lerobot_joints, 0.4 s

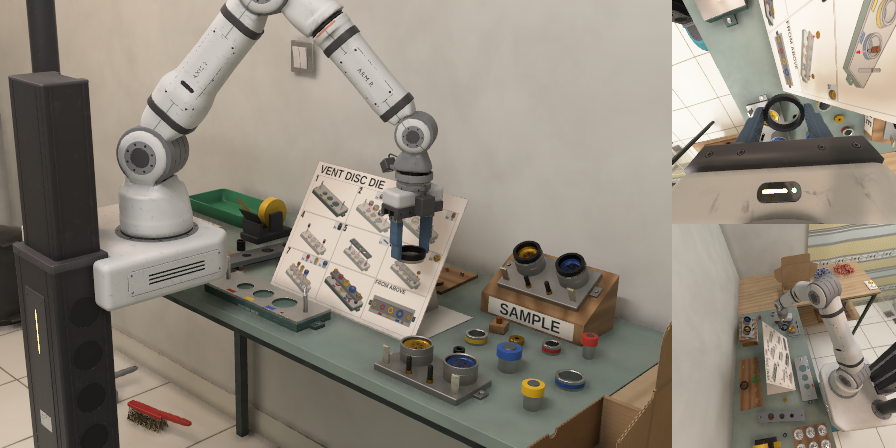R joints 57 32 106 0 43 -139, 340 -434 191, 0 1 -100, 99 -14 0, 56. Torso joints 572. Base. Camera -839 -1476 740, 65 69 -30, 73 -68 2
{"j1.pos": 57.3, "j2.pos": 31.7, "j3.pos": 106.2, "j4.pos": 0.4, "j5.pos": 42.7, "j6.pos": -139.4, "grip.pos": 51, "t1.pos": 572.4, "forward.pos": 0.0, "left.pos": 0.0, "turn_left.pos": 0.0}

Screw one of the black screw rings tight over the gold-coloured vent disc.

{"j1.pos": 64.5, "j2.pos": 41.8, "j3.pos": 101.5, "j4.pos": 0.2, "j5.pos": 37.2, "j6.pos": -158.2, "grip.pos": 47, "t1.pos": 572.4, "forward.pos": 0.1, "left.pos": 0.0, "turn_left.pos": 0.0}
